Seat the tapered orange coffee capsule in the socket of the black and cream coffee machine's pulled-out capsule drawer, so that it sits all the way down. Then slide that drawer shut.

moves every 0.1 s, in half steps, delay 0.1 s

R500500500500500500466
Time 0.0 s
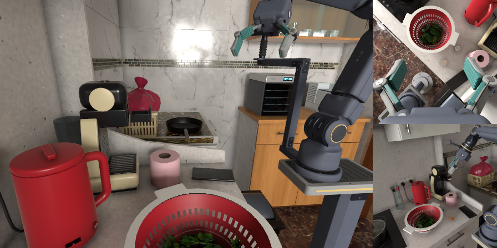C519 R540499365461579453421497561096e634474394

R498510502500496498500
R496528502500490496500
R494548505497484494500
R493566507495478494500
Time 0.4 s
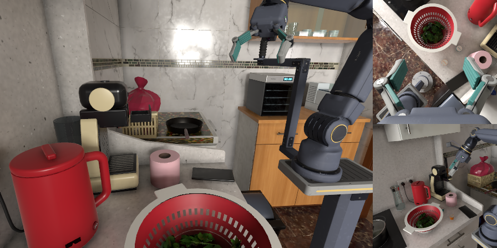C519 R540503365465579450418499557092e633474394

R489582509493474495500
R487592511491472495500
R485596514487476495500
R485598514486482498500
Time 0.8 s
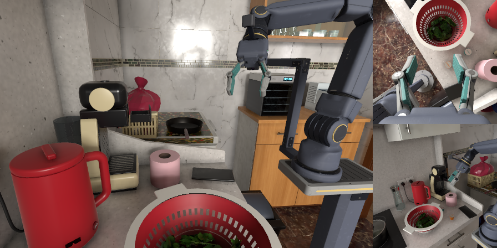C519 R537522367479577440408506540062e625471396

R485598514486486502500
R483596514487490505500
R483598512491494507500
R485600512493500509500
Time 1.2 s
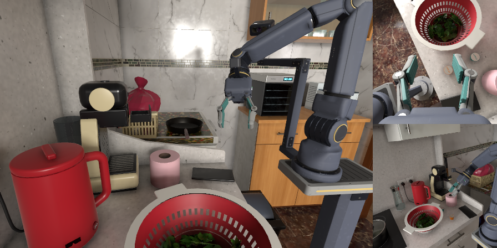C519 R534543370484569429405509529062e607468391

R485598514495502509500
R485598514499504508500
R487594511503504506500e384532468
R489588509505504506500e395540477
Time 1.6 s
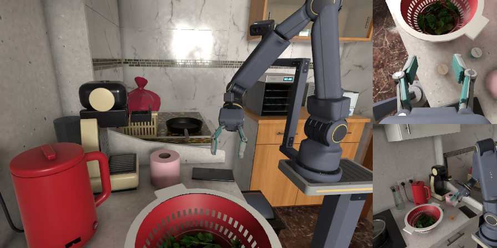C519 R530565373479565427405504531062e581470383

R491576509505504506500
R493562507504504504500
R494548505504504502500
R496536504
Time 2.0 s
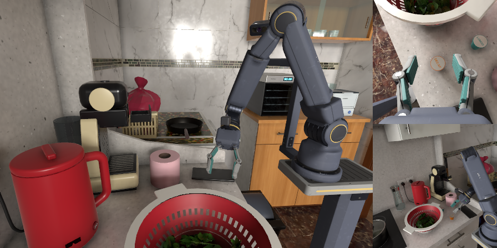C519 R528581374475566429406501534062e561479380

R498520502
hold
R500502500502500500500
hold
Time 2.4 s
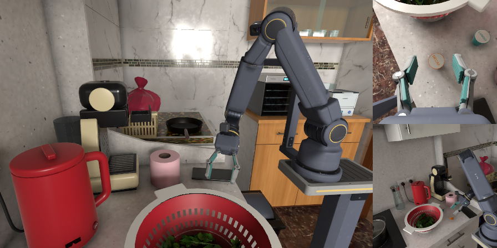C519 R528585375475567430406500534062e556482380

hold
R498508496
R493522489
R493532487
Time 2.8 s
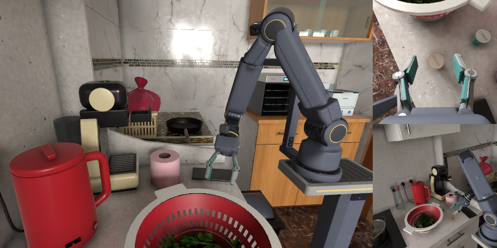C519 R528586374475567430406500534062e555482380

R495534487
R495530490
R495522494500502502474
R498514496
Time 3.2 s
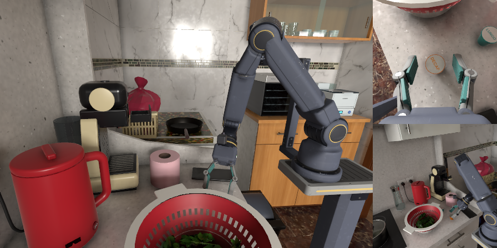C519 R526593371474567430406500535062e549488379

R500510496
hold
hold
R500500500500500500460
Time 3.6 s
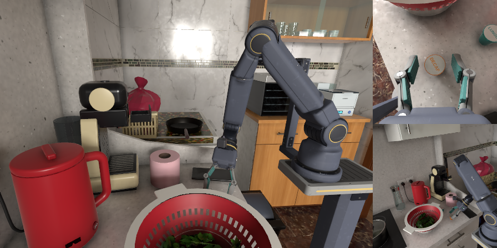C519 R526595371474567431406500535055e547490379

R500500500500500500460
R500500500500500500460
R500500500500500500490
R500500500500500500490
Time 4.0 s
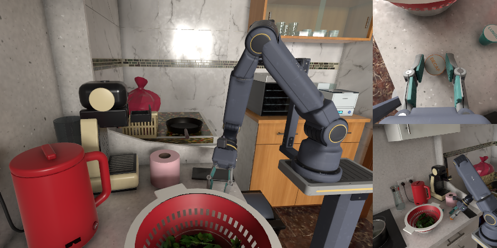C519 R526595371474567431406500535038e547490379

R500500500500500500490
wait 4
R498482500500502500500
R498462502500506500500e537468492
R495442509500510498500
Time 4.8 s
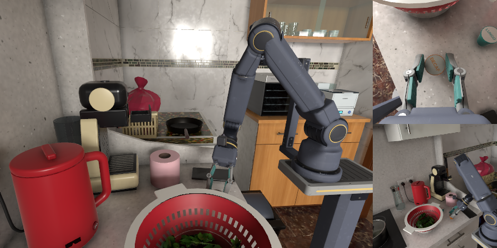C519 R526592371473567431407500537038e548488379

R490426515500516500500
R481414526500522500500
R476408535500526500500
R469408544498528500500
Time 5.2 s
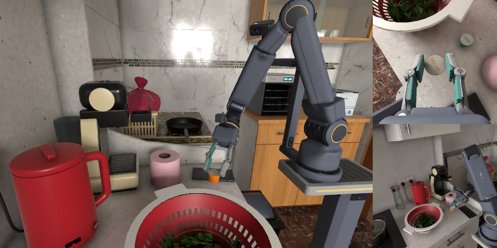C519 R523575376464568436413500549038e566476379

R463412550498530500500
R460416555500532500500
R458420555500534500500
R454424557500534500500
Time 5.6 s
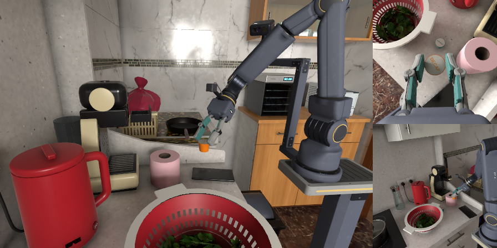C519 R515556387450568446427500568038e587469384

R448426558500536500500
R444428558500536502500
R442432557500536502500
R439438551500536500500
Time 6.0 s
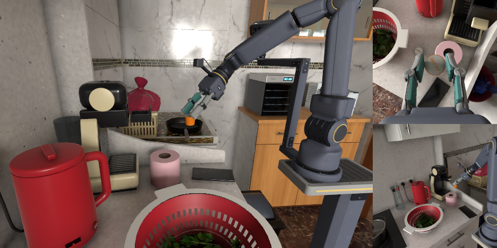C519 R503540400437568461447500585038e596468388

R438446543500534502500
R441456531500528502500
R446466518500524502500
R454478507500518502500
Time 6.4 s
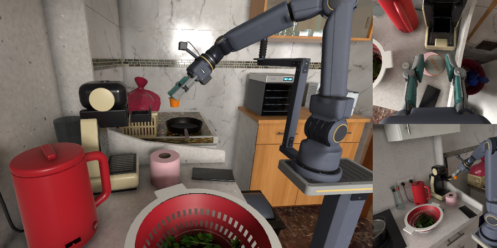C519 R490528409430568477468500595038e592468386

R468486500500512502500
R482492498500506500500
hold
hold
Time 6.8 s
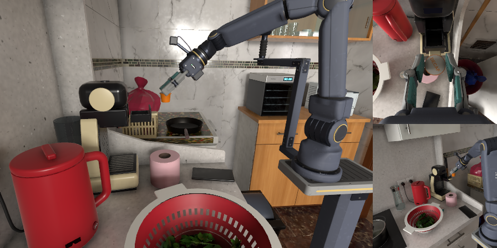C519 R484526409428568482476500597038e588468384

hold
R483500496
R461498490
R440498484e439516473
R429502480500500502500e430522469
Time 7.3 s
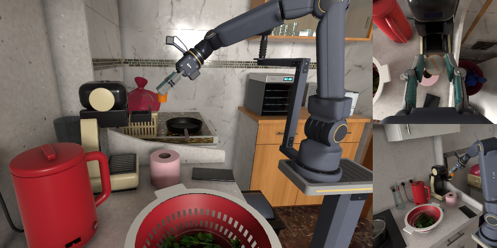C519 R480525408429568482476500597038e584469382

R433520479
R444538484
R465546492
R486546498
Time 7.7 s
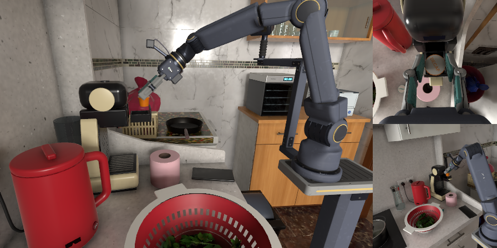C519 R466530404428568482476500597038e569475377

R496536500
R500526500
R500518500
R500512500500500500512
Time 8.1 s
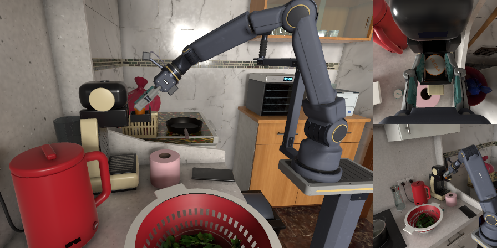C519 R464538404428567482476500597038e566476377

R500506500
hold
hold
hold
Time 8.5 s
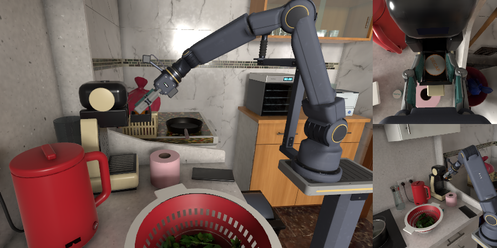C519 R464539404428567482476500597043e565477377

hold
hold
hold
R508486503
R521470506498500500460
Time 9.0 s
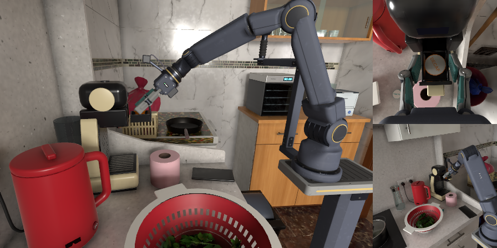C519 R464539404428567482476500597050e565477377

R537466510498500502460
R552472512500500502460
R564490515500500502500
R566512517
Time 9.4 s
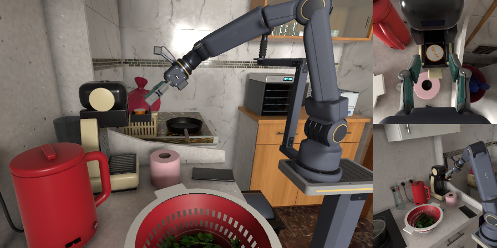C519 R473533406427566482476500597049e574472379

R550534513498498502460
R529546507
R513546505
R502536502
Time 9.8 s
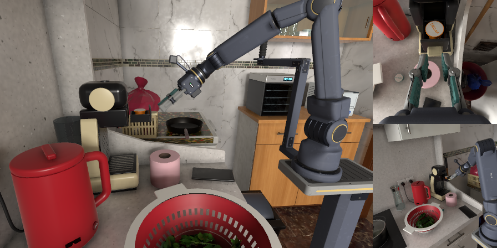C519 R483540408426564481475500597019e581470383

R500520500
R500508500
R500502500
hold
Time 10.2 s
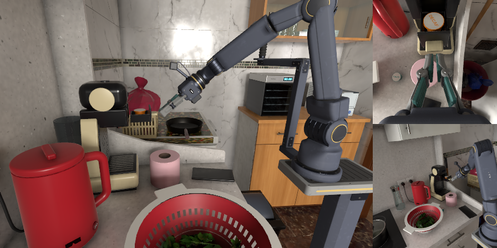C519 R483544409426565481475500597005e579471383

hold
hold
R492500497
R481500494
R473500493
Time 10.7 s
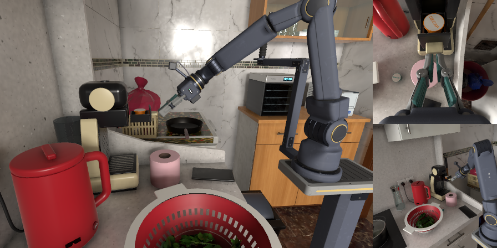C519 R481544408426565481475500597005e578471382

R467498492
R461500490
R458500488
R461500490e468514485
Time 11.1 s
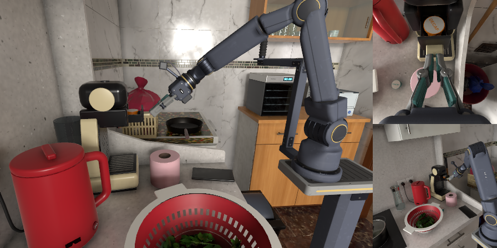C519 R474544406426565481475500597004e572473381

R465500492e470514485
R469500491
R475500493
R481500494
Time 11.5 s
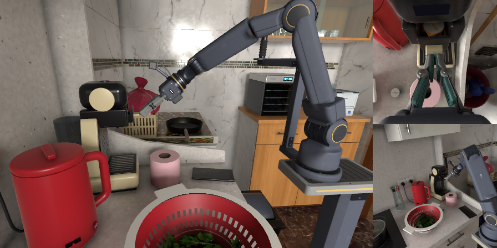C519 R466544404426565481475500597004e566476378

R488502497
R494500499
hold
hold
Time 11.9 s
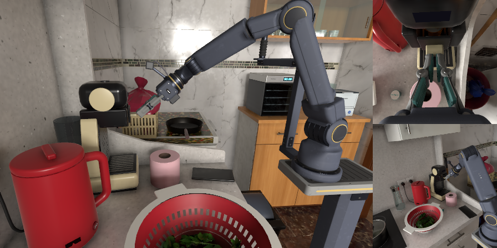C519 R465544404426565481475500597004e564477378

R515498504500502502540
R537494510500502502540
R560480516500500500540
R568464517500500500540
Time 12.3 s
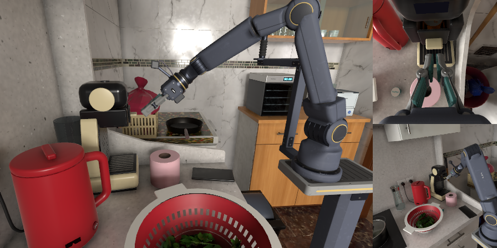C519 R470543405426564482476500597005e568475379

R564454517500500500540
R554452514500498498540
R540456512500498498540
R527464509500500500540
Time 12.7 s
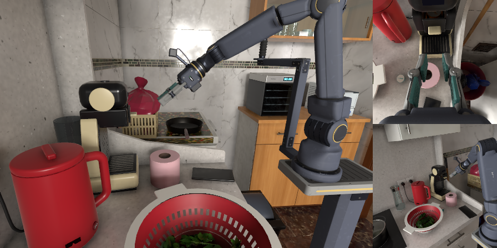C519 R483533408426564481476500597031e584469383

R515480504500500500540
R506494501500500498540
R500498500500500500532
R500500500500500500500
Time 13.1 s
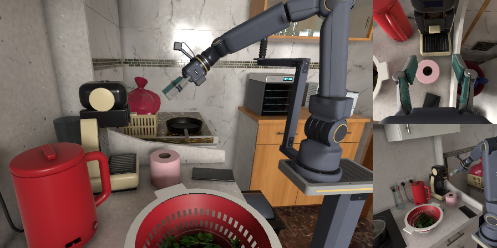C519 R486529409426565481476500597066e590468385

R500500500
hold
hold
hold
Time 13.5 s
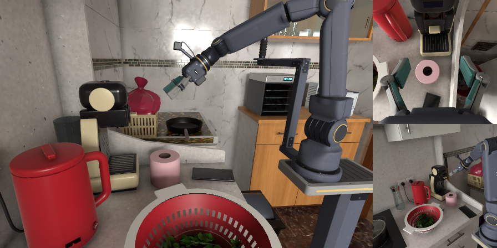C519 R486529409426565481476500597085e590468385

hold
hold
hold
hold
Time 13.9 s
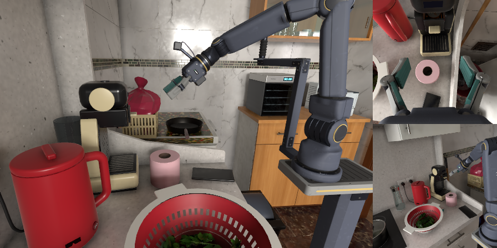C519 R486529409426565481476500597085e590468385

hold
hold
hold
hold
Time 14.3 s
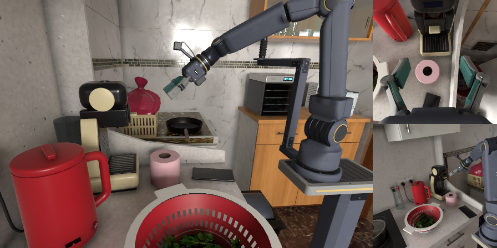C519 R486529409426565481476500597085e590468385

done
